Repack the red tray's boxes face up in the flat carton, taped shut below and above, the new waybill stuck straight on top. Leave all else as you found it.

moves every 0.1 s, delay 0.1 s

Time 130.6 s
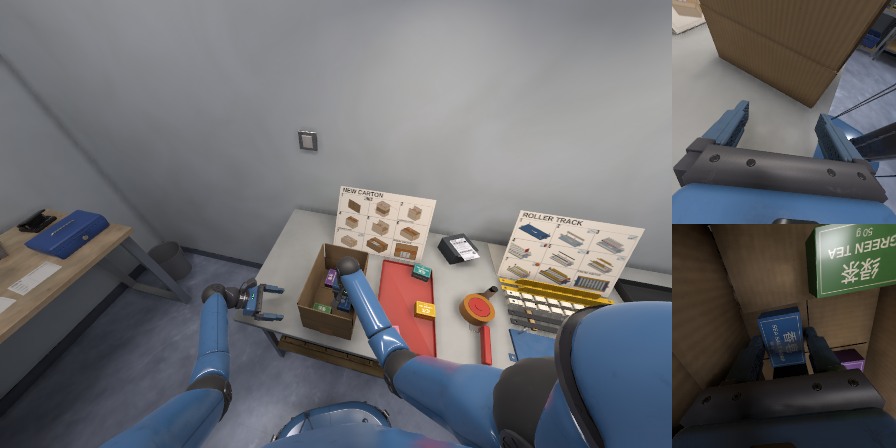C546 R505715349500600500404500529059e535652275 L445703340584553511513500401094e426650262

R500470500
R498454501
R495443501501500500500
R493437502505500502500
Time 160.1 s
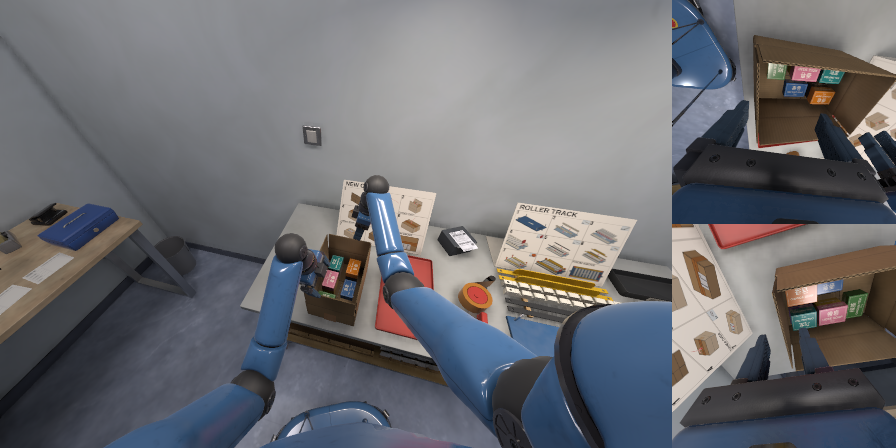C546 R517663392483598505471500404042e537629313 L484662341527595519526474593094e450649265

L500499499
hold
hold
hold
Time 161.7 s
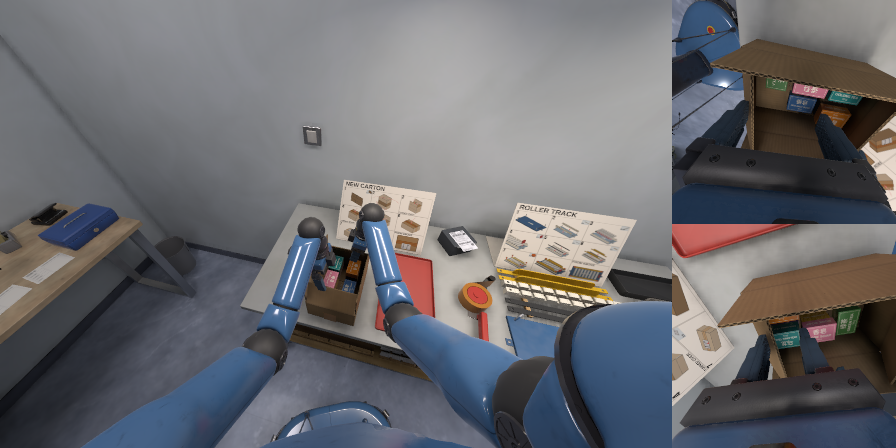C546 R513680377484598506471501404043e537642298 L488677354517598494530501596094e456638284

R495522486 L506517520
R496520491 L505520517
R498515495 L504524514
R499509497 L503526511
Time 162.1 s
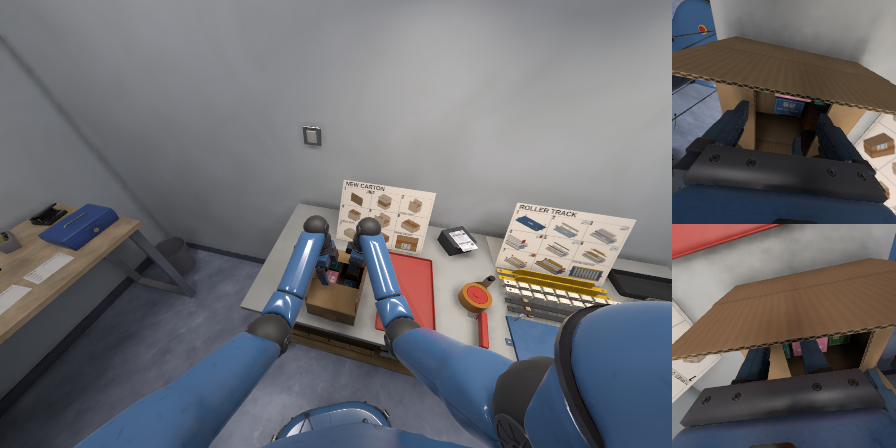C546 R511689371484599506471501404042e537646291 L490684362517598494530501596094e457633290

R499505499 L502527507
R499500500 L501526504
R501482499 L501518501
R503465496
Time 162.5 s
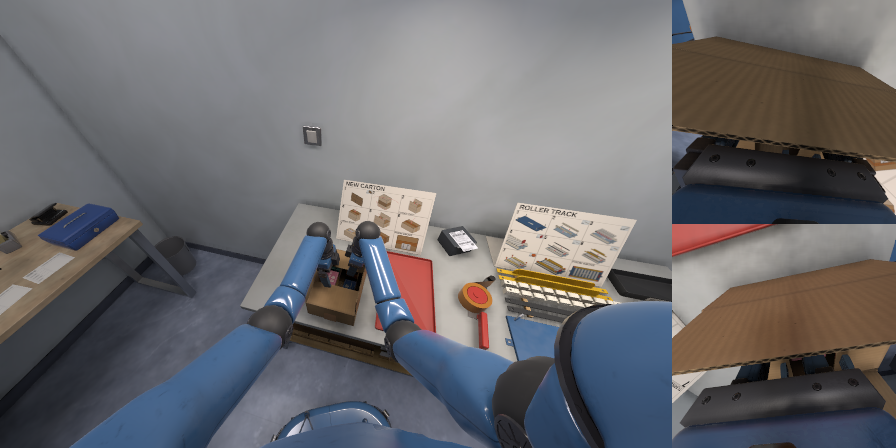C546 R511691370483598505471500404042e537646290 L491695366517598494530501596094e458630293

R505453493504501503500
R509451489507501506540
R519466480506501510540
R526486475504500514540
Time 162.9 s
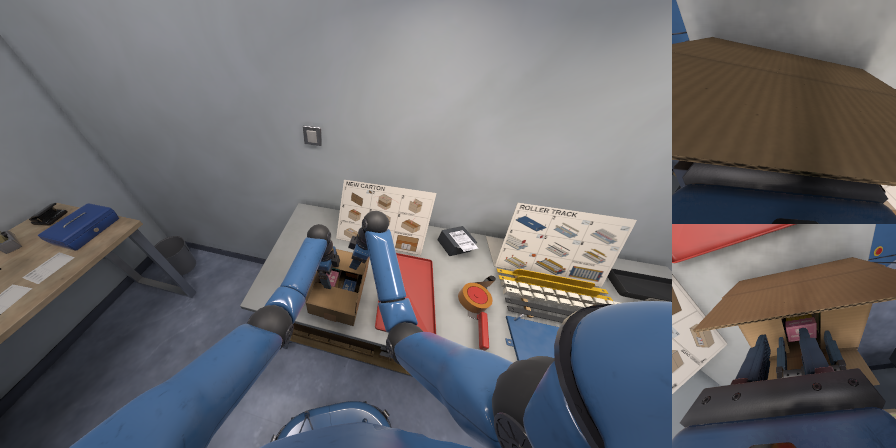C546 R514672367479597511470504405042e539647288 L492696365517598495529500596094e459630293

R523503479500499511540
R514512488497499506540
R504512496497499503540 L500502500500500500500
R497508501498499501526
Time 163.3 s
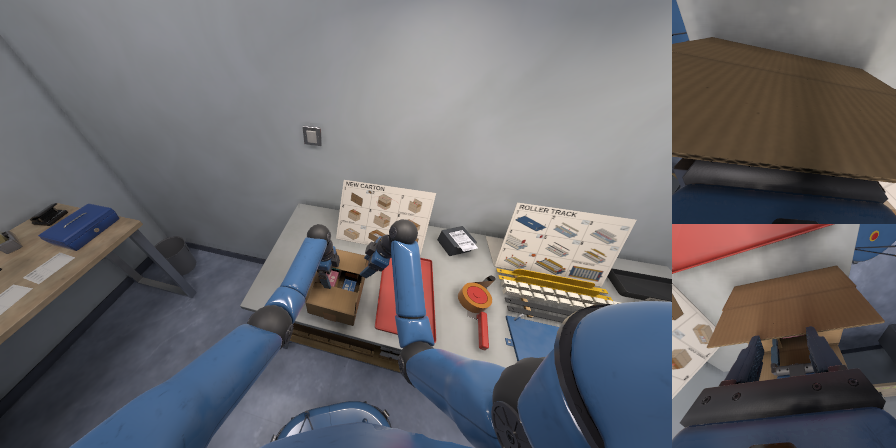C546 R522671358465593513470502405068e545652279 L491696366517598495529500596094e458630293

R490505504
R484506506
R480510507500500502500
R479515508501500505500
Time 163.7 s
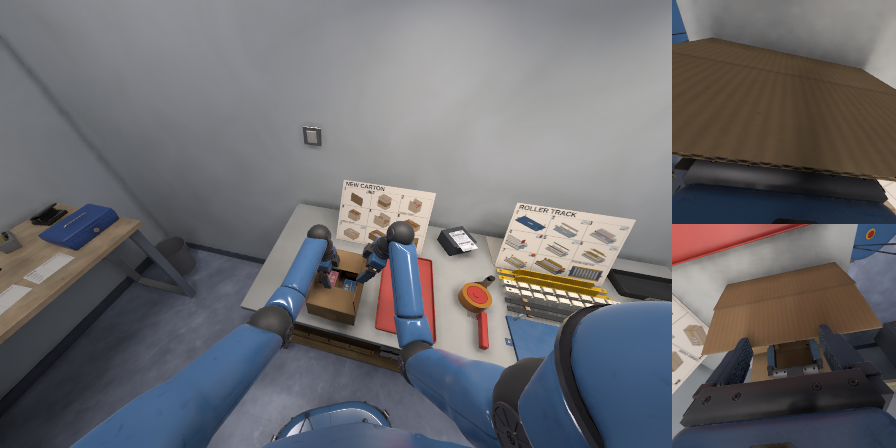C546 R518673359464592511471500404094e544651281 L491696366517598495529499596094e459630293

R479520508502501508500
R481526507502501509500
R485532506502500510500
R490533504503500510500
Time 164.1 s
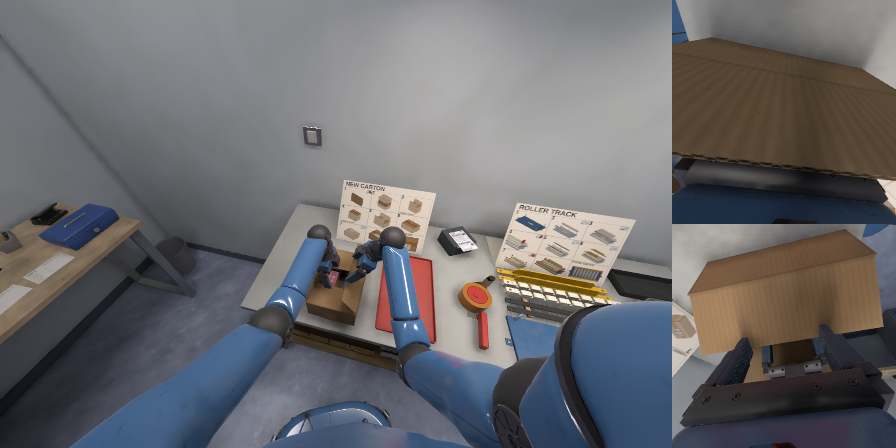C546 R509678362453587514471500404094e544652279 L492696366517598495529499596094e459630293

R496530502503500510500
R499525501502500510500
R501523500502501508500
R502520499501501505500
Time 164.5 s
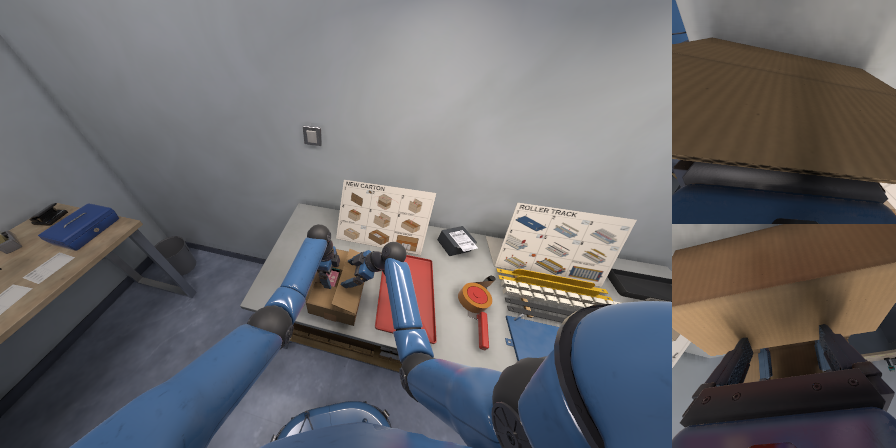C546 R506689363439577518471500404094e545654273 L491696366517598495529500596094e459630293

R502513499
R502510499
hold
hold
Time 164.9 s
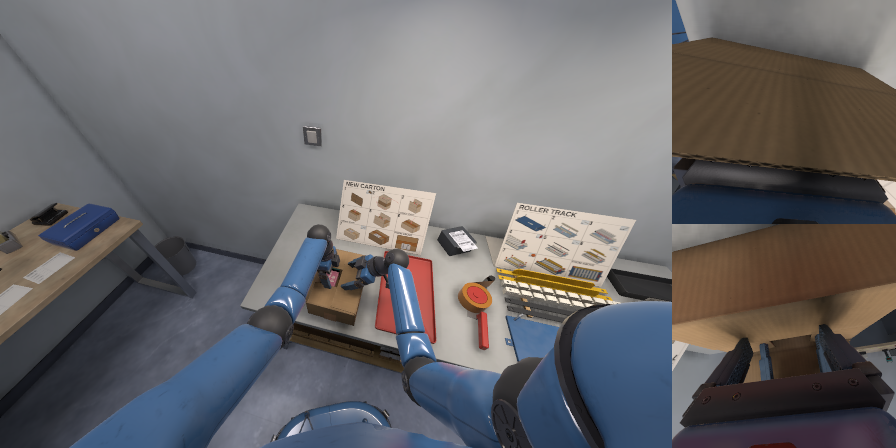C546 R506692364435573520471500404094e546654272 L492696366517598495529499596094e459630293

L498482501
L496460502
L495446503
L492441502499500500500
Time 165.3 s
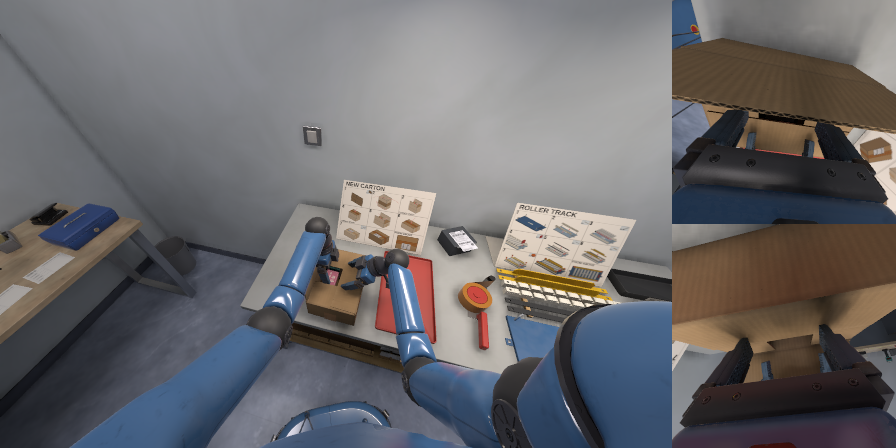C546 R506692363435573520471500404094e546654272 L490685366517598495529499596094e458631293

L476451500498500496500
L459470497496500492500
L450491494495500489500
L453509494496500489500
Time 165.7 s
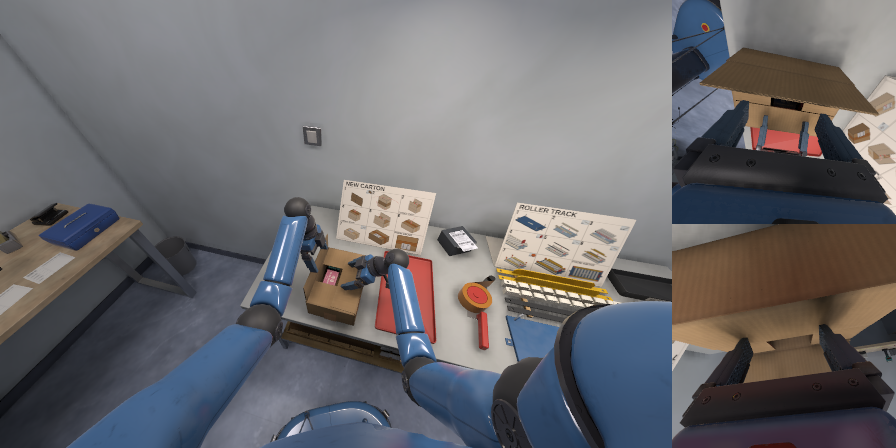C546 R506692363434573520471500404094e546654272 L478667366525597493529500596094e452631294

L474525495497500493500
L498532497
L515522496
L524507495
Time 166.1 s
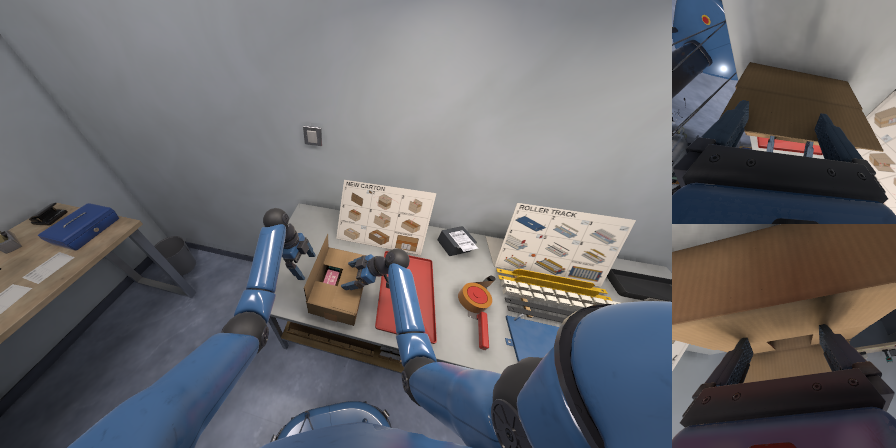C546 R506692363435573520471500404094e546654272 L470678363533594489529500596094e445634291

L526502494
L526505493
L526510493
L526514494
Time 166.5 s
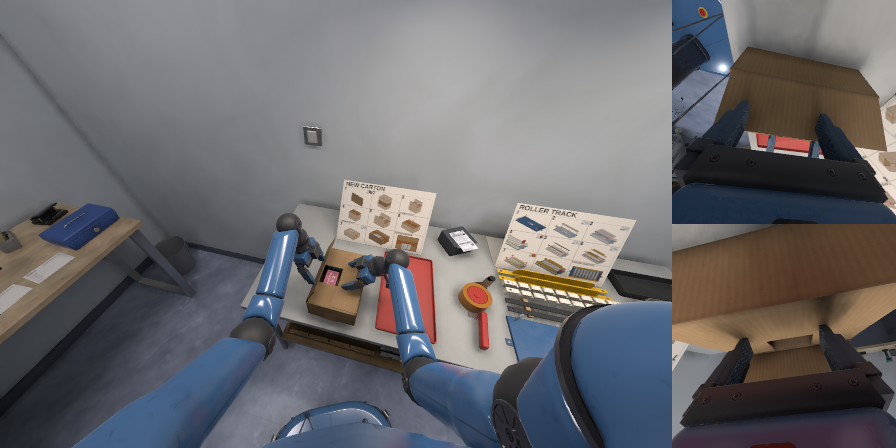C546 R507692363435573520471500404094e546654272 L480679360533594490529500596094e449636289

L524517494
L523519495
L523518495
L523516494
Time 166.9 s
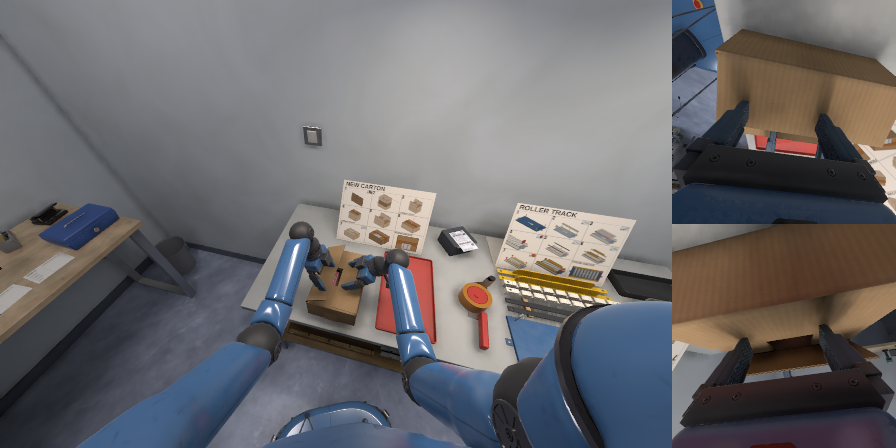C546 R506692363435573520471500404094e546654272 L489686357532594490529500596094e452638286

L522515494
L519515495
L514516497
L508516499
